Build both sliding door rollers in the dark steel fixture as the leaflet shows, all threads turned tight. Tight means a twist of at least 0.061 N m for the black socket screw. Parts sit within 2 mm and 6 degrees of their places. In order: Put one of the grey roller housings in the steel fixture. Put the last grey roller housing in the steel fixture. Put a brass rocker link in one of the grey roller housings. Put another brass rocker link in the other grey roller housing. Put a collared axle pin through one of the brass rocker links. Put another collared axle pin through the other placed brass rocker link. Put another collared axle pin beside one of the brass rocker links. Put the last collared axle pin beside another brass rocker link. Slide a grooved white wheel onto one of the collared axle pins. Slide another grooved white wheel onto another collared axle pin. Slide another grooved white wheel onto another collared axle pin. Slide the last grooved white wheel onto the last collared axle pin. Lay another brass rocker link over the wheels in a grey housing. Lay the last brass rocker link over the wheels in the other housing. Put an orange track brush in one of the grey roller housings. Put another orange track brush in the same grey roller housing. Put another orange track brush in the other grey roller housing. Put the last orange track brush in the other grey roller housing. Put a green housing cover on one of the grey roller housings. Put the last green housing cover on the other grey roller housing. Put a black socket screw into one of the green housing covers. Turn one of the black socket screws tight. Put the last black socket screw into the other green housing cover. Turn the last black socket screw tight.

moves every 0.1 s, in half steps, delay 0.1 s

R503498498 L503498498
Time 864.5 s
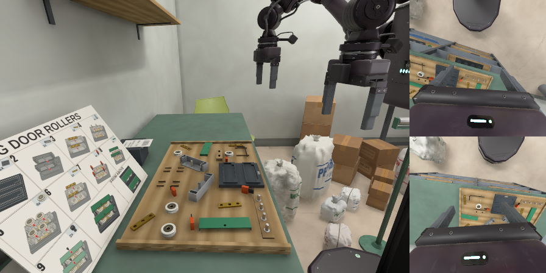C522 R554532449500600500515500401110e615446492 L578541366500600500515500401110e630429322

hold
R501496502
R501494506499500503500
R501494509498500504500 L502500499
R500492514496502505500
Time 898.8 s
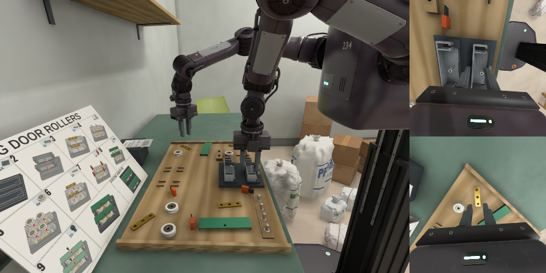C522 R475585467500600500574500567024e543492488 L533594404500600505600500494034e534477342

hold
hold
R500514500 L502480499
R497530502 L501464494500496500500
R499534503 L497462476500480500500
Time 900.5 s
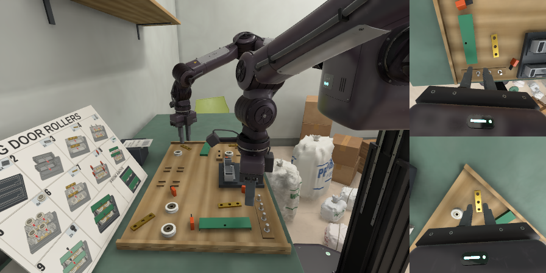C522 R474592467500600500574500567024e542496487 L523585352499600501514499599024e552484293

L493500455497464499500
L496500479500482500500
hold
hold
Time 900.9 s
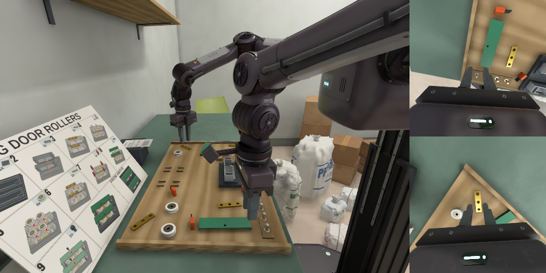C522 R474592467500600500574500567024e542496487 L521585343500600501490499600024e559487286

hold
hold
hold
R504498502 L502498503
hold
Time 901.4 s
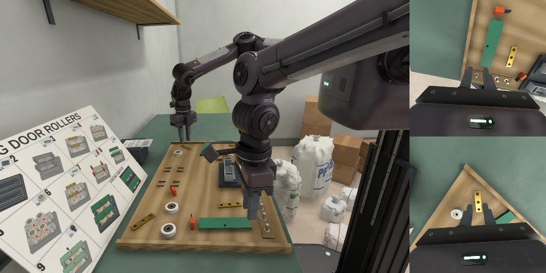C522 R474593467500600500574500567024e542496487 L522585344500600500491500600024e559487286

hold
hold
hold
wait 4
R504516502
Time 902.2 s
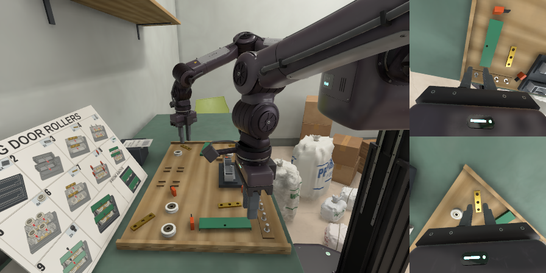C522 R474592467500600500574500567024e542496487 L521585344500600500491500600024e558487286

R504532502500502500500
R503534501
R503528501
R503514501
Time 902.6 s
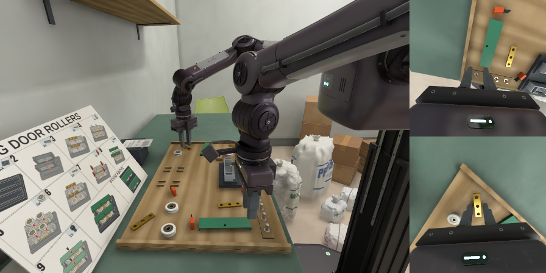C522 R474599468500600500575500567024e541499486 L521585344500600500491500600024e558487286

hold
R503498501
R503498501500500500476
hold
hold
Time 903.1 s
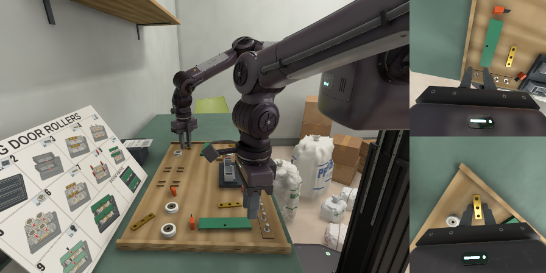C522 R474600468500600500575500567024e541500486 L522585344500600500491500600024e558487286

hold
hold
hold
hold
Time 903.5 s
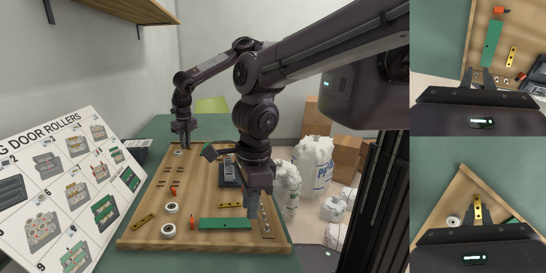C522 R474600468500600500575500567016e541500486 L521585344500600500491500600024e558487286

hold
R503478501
R506456499
R516438483500506500500
R528432466500512500500
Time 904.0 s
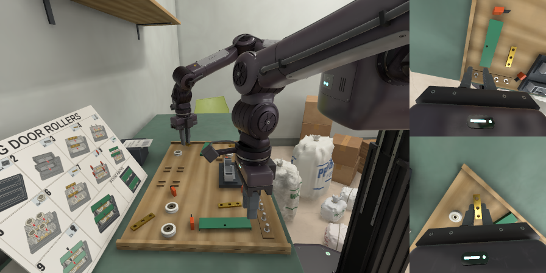C522 R475594467500600500575500566016e542498487 L521585344500600500491500600024e558487286

R544454442500520500500
R557484422500528500500e504490502
R563500416499532498500
R562500414499532498500
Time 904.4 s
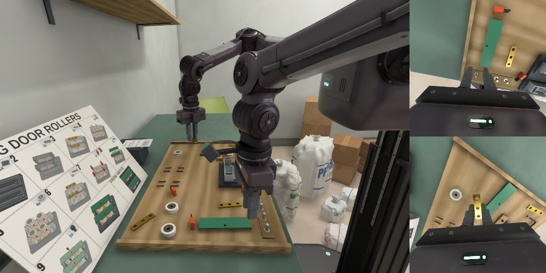C522 R485586453499600500586500552016e544492490 L522585344500600500491500600024e558487286

R562498414500532500500e491496482
R564498413500530500500e488490472
R564498413499530498500e485496469 L503498501
R562500414499532498500e484492458
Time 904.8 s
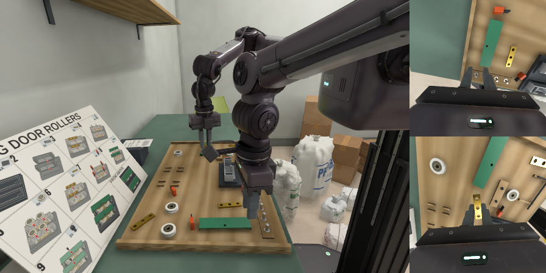C522 R498586433500600500595500530016e543491488 L522585344500600500491500600024e558487286

R563500416500532500500e483494454
R562498417500532500500e483500454
R559498421500530500500e484494448
R553500430500526500500e487494449
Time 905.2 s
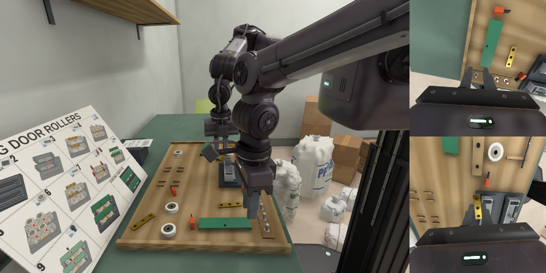C522 R512586414500600501600500506016e540490479 L521585344500600500491500600024e558487286

R535508455497518499500e491506466
R520514478497510499500
R508508495
R503502501500500500500
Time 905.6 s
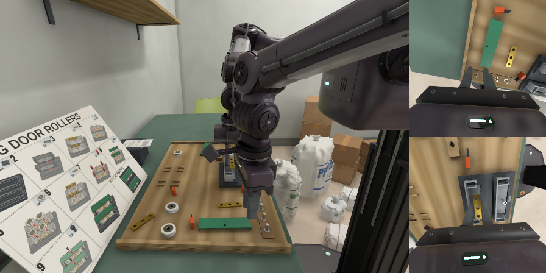C522 R519588405500600500600500494016e538490471 L521585344500600500491499600024e558487286

R501498502 L503498501
hold
hold
hold
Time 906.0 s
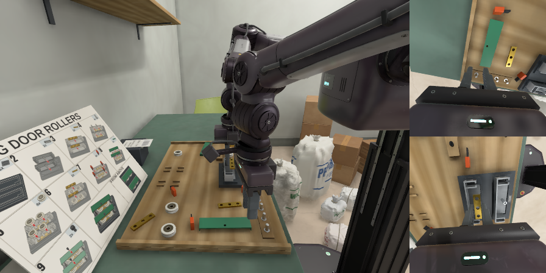C522 R518588405500600500600500494016e538491470 L522585344500600500491500600024e558487286

R500500504
hold
hold
R501498502
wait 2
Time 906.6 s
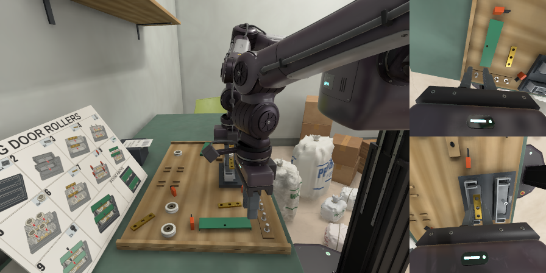C522 R518588405500600500600500494016e538491471 L521585344500600500491500600024e558487286

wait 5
R501502502
R500504504
R500504504500502500500
R501504502
hold
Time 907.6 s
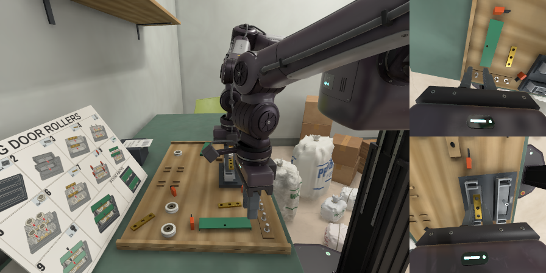C522 R518589406500600500600500494016e538491471 L521585344500600500491500600024e558487286

R504502502
hold
hold
R501502502
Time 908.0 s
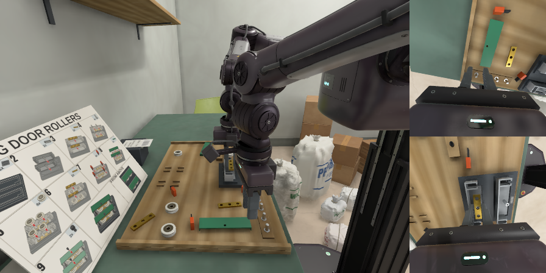C522 R518590406500600500600500493016e537492471 L522585344500600500491500600024e558487286

hold
hold
R503500501
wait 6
R503500501
hold
hold
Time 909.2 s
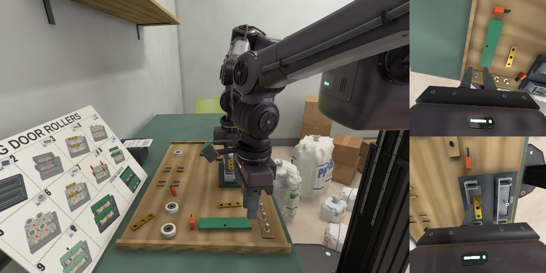C522 R518590405500600500600500493016e537492470 L521585344500600500491500600024e558487286

R502500503
hold
hold
R501498502
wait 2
